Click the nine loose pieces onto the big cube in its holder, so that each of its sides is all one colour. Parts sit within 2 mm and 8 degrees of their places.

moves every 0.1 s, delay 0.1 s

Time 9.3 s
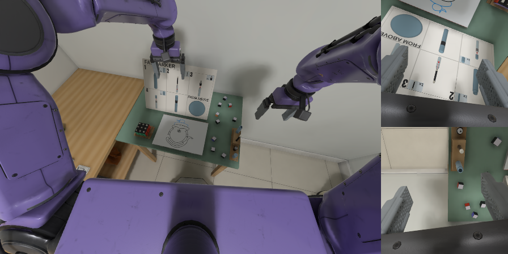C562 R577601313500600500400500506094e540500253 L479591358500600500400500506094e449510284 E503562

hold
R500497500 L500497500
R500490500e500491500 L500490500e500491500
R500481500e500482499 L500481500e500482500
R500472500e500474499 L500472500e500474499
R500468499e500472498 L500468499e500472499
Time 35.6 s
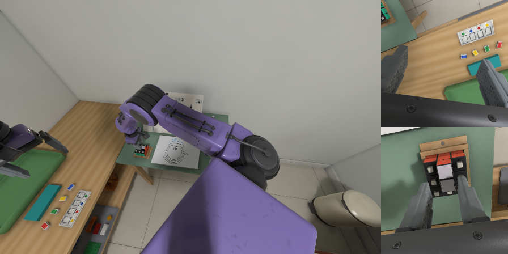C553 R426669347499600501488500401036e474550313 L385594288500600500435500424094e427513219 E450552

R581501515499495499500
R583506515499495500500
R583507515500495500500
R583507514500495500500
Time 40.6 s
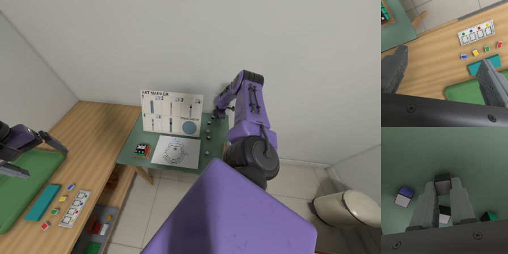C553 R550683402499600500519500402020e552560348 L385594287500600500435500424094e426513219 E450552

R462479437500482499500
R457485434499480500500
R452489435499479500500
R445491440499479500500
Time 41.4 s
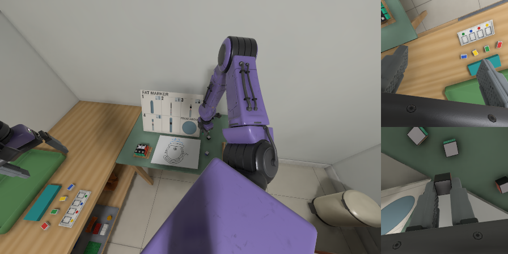C553 R516673366500600500559500420020e525537342 L385594288500600500435500424094e426513219 E450552

R423492471499480500500
R422492474500481501500
R422492475500481501500
R422492476500481501500e456501478
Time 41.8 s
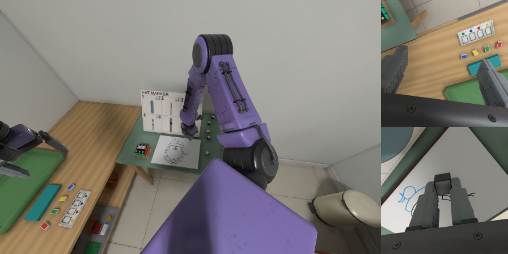C553 R491670356500600500576500435020e508535336 L385594287500600500435500424094e427513219 E450552

R422492476499481500500
R421492476500481500500
R421492475500481500500
R422492476500481501500
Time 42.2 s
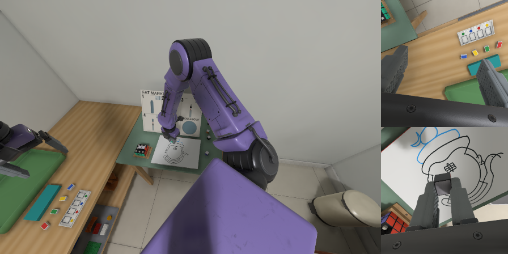C553 R468668350501600500587500451020e498536331 L385594288500600500435500424094e427513219 E450552

R422492476500481501500
R424494477499482501500
R427497478500483501500
R438505481500485501500
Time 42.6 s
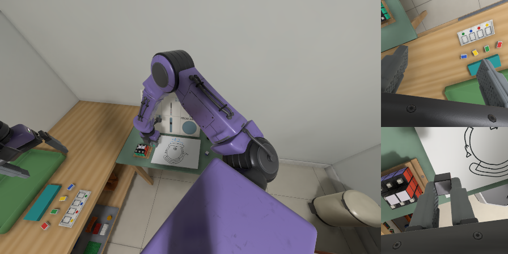C553 R439665341501600500596499473020e485543324 L385594288500600500435500424094e427513219 E450552

R455514486500489501500
R473516491500493501500
R488512496
hold
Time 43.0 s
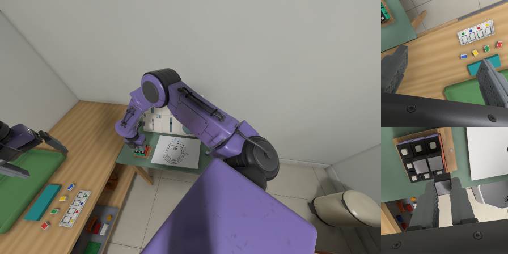C553 R425669337500600500599500485020e479552322 L385594288500600500435500424094e427513219 E450552

hold
hold
hold
hold
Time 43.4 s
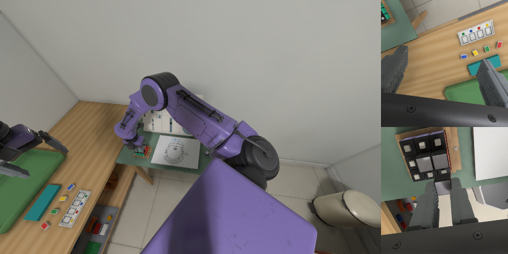C553 R424670336500600500599500486020e479552322 L385594288500600500435500424094e427513219 E450552

R500500501
R500503501
R500509501
R501513501
R500514502
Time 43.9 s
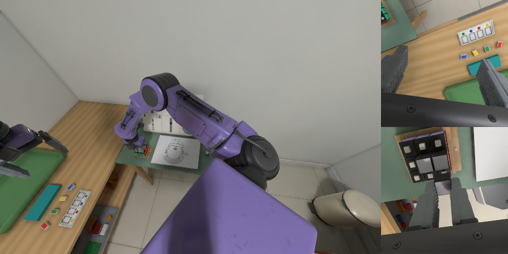C553 R424671337500600500599500486020e478554322 L385594288500600500435500424094e426513219 E450552

R500512502
R499510502
R500507501
R501506500
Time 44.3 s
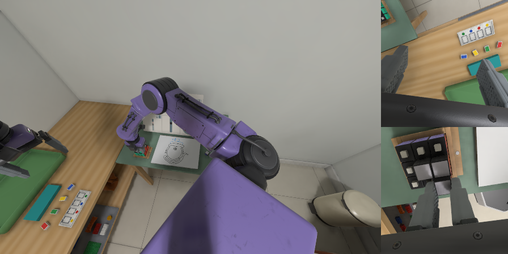C553 R424675337500600500599500486020e478557322 L385594288500600500435500424094e427513219 E450552

R502508500
R501510500
R501513500
R501517500
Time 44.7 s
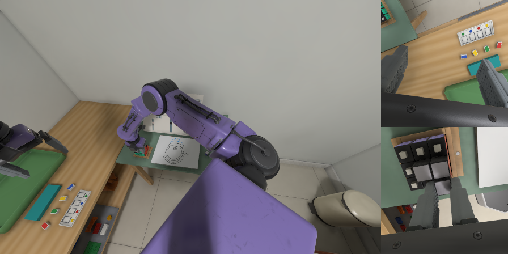C552 R424675338499600500599501486020e477558323 L385594288500600500435500424094e426513220 E450552

R501518500
hold
R501515500
R501509500
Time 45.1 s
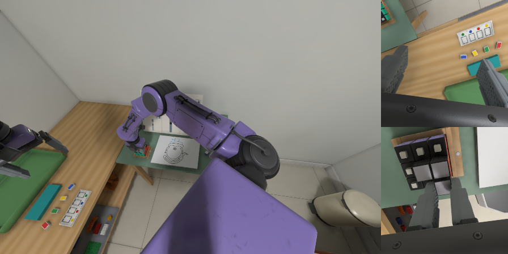C552 R423676339499600501599501486020e476559323 L385594288500600500435500424094e425513221 E450552

R501506500
hold
hold
hold
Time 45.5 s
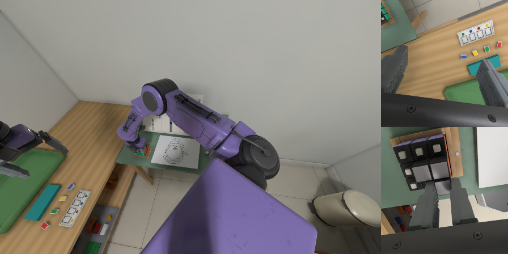C553 R424676337500600500599500486020e478558322 L385594288500600500435500424094e427513219 E450552

hold
R500501501500500499516
hold
hold
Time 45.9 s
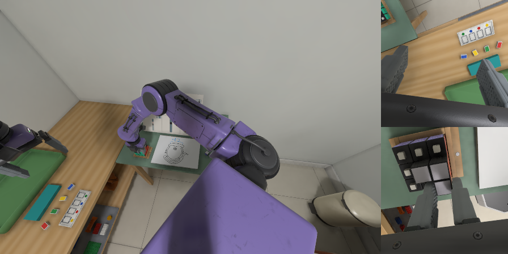C553 R424677337500600500599500486036e478559322 L385594288500600500435500424094e426513219 E450552

hold
R501493499
R502481500
R514473500500502500500
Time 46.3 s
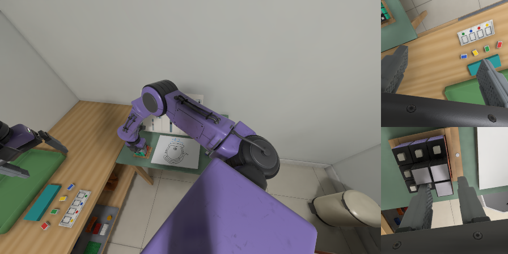C553 R424676337500600500599500486036e478557322 L385594288500600500435500424094e427513219 E450552

R535473501500506500500
R556481501500509500500
R570493501500511500500
R576502501500511500500
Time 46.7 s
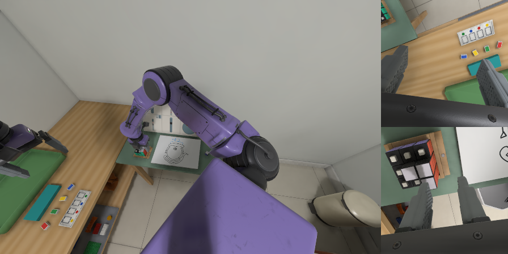C553 R433668338500600500598500481036e483547323 L385594288500600500435500424094e427513219 E450552

R578507502499512500500
R577509502499512500500
R577509501500512499500
R578510501500512499500
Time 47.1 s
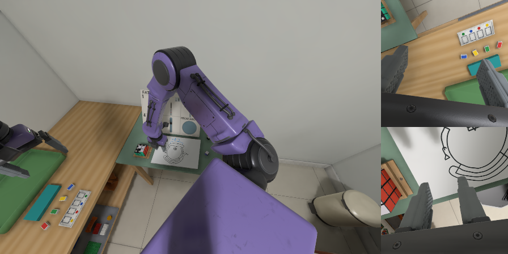C553 R461670338499600500594501466036e492537327 L385594288500600500435500424094e427513219 E450552

R578509501500512499500
R578510501500512500500
R577509501500511500500
R577510501500511499500
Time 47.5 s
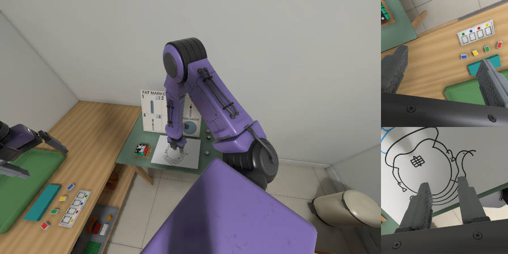C553 R487673339499600500589501454036e499535331 L385594288500600500435500424094e427513219 E450552

R577510502500511499500
R574512501500511499500
R569515501500511500500
R557520501500509500500
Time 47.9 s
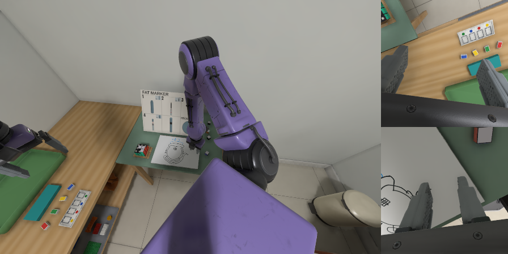C553 R509676339499600500583500444036e506537337 L385594288500600500435500424094e427513219 E450552

R541524500500506499500e520527520
R524522500500503499500e510524514
R511514500
hold
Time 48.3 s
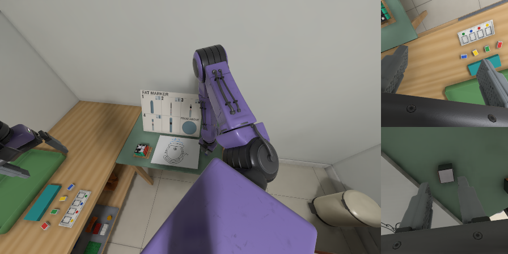C553 R525684339500600500578500437036e514547344 L385594287500600500435500424094e426513219 E450552

hold
R500500500
hold
R500501501
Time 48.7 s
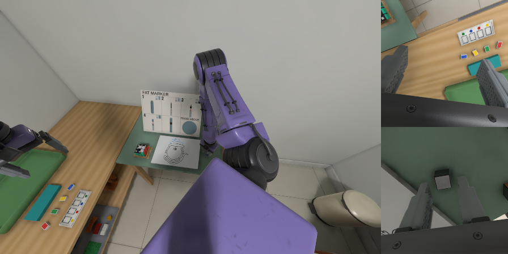C553 R526685339500600500578500437036e514547344 L385595288500600500435500424094e426513219 E450552

R500507501
R500512501500501500500
R500511500
hold
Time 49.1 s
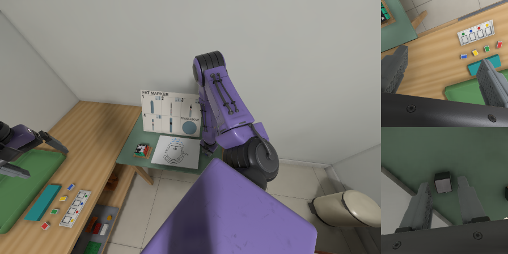C553 R526688339500600500577500437036e514550345 L385595288500600500435500424094e427513219 E450552

hold
hold
hold
R500500500
R500500500500500500464
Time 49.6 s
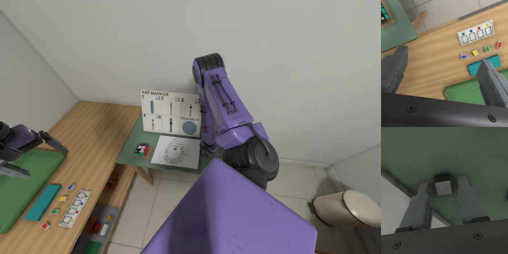C553 R526689339500600500577500436036e514551345 L385595288500600500435500424094e426513219 E450552

hold
hold
hold
R500498500
R499487500
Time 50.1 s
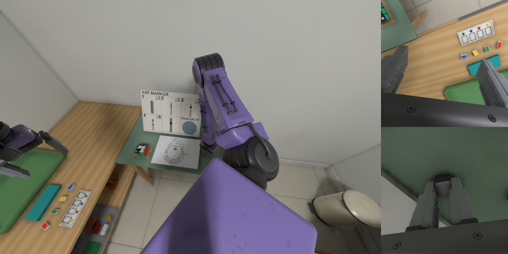C553 R526688339500600500577500436020e514551345 L385595288500600500435500424094e426513219 E450552

R495473500500504500500
R480464501500518500500
R463462501500534500500
R448470501500548500500
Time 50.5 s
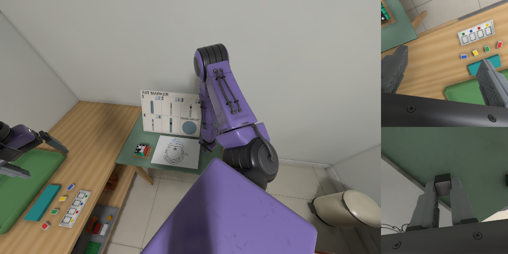C553 R522680339500600500570500429020e515543343 L385594287500600500435500424094e426513219 E450552

R439479502500556500500
R434487503500559500500
R430491505500560500500
R427492506500560501500
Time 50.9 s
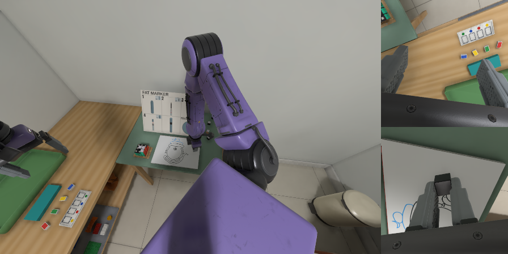C553 R500673341501600501506501400020e503534333 L385595287500600500435500424094e427513219 E450552

R424491507500559501500
R421490508500558501500
R419490509500556501500
R419490510500555501500
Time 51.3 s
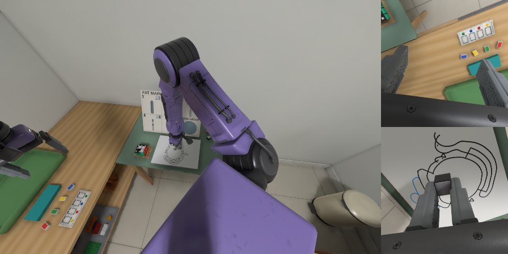C553 R475670344501600501443501418020e487535321 L385594288500600500435500424094e426513219 E450552

R418489510500553501500
R419489510500553502500e467523466
R420490510500552501500e477526480
R424493510500550501500e484529493
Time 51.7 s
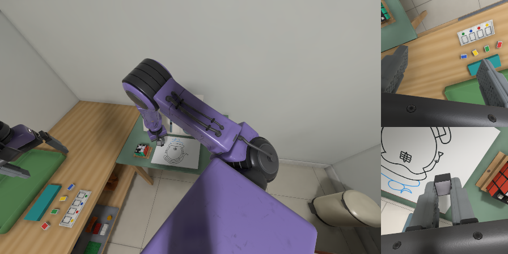C553 R451667347501600500409501458020e476540310 L385595288500600500435500424094e427513219 E450552

R430498511500546501500e489533503
R446507508500536501500e492534508
R464515506500525501500e496532511
R482514504e498522508
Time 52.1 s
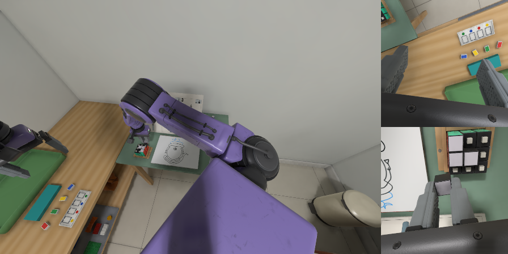C553 R428668350501600499400501509020e471553309 L385594288500600500435500424094e427513219 E450552

R493509503501506501500e500511505
hold
hold
hold
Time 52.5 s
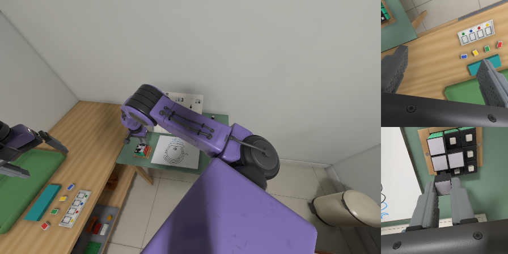C553 R426670351500600500401500514020e471556311 L385594288500600500435500424094e426513219 E450552

hold
hold
R501500500
R501500501
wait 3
R501505500
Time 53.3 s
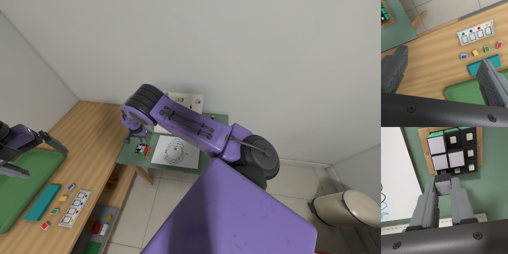C553 R426670351500600500401500514020e471556311 L385594288500600500435500424094e427513219 E450552

R501511499
R500514498
R500514498500501500500
R499511498
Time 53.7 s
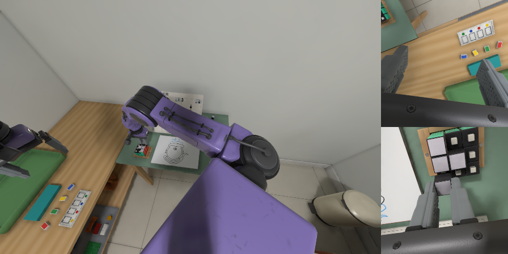C553 R426672351500600500401500514020e471558311 L385594288500600500435500424094e426513219 E450552

R499508499
R500507499
R502506499
R502509500
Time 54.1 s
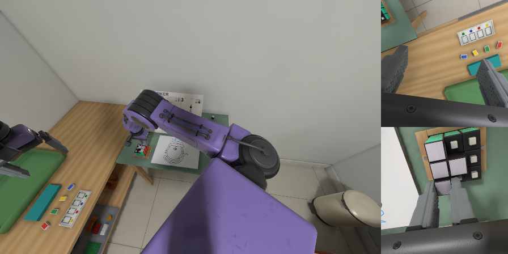C553 R426675351500600500401500515020e470561311 L385594288500600500435500424094e426513219 E450552

R501510501
R500511501
R500514501
hold
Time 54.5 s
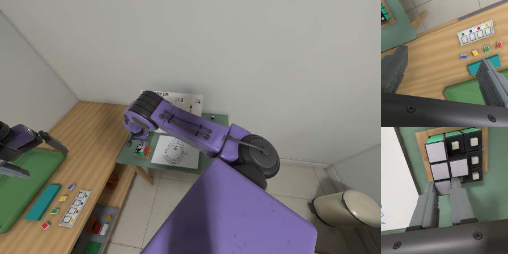C552 R426676351499600500401499514020e470562313 L385594288500600500435500424094e426513220 E450552

hold
R501508501
R500503501
R500501501
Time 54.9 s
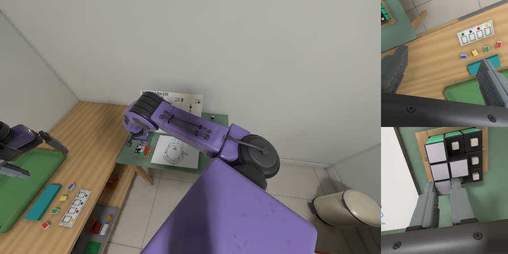C552 R426677351500600500401500515020e470563313 L385594288500600500435500424094e426513220 E450552

hold
hold
hold
hold
